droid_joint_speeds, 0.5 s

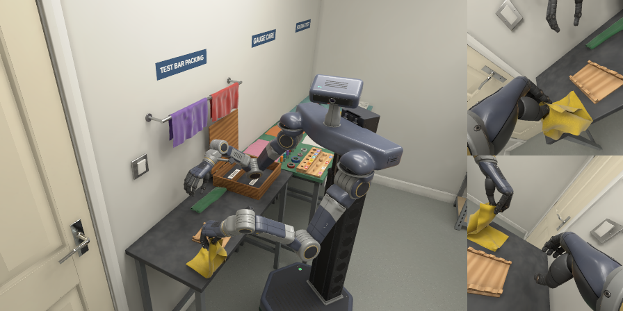R joints 51 41 -45 104 54 -72 -16, 553 -204 992, 32 19 -93, 80 47 38, 49, tips 15 15 125, 22 79 126, 4 79 125, -13 79 122, -28 82 110. L joints 2 42 -7 81 40 -86 -40, 586 55 936, 11 -17 -98, -57 80 -20, 0, tips 14 -43 124, 22 -52 126, 2 -49 127, -13 -47 122, -27 -49 109. Torso joints 557. Base. Camera 901 944 1831, -36 -80 -48, -91 41 1

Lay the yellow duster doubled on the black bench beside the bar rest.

[0.00, 0.00, 0.00, 0.00, 0.00, 0.00, 0.00, 0.49, 0.000, 0.000, 0.000, 0.000, 0.000, 0.000, 0.000, 0.000, 0.000, 0.000, 0.000, 0.000, 0.000, 0.000, 0.000, -0.15, 0.20, -0.12, -0.38, -0.20, 0.06, 0.12, 1.00, 0.000, 0.000, 0.000, 0.000, 0.000, 0.000, 0.000, 0.000, 0.000, 0.000, 0.000, 0.000, 0.000, 0.000, 0.000, 0.000, 0.000, 0.000, 0.000]
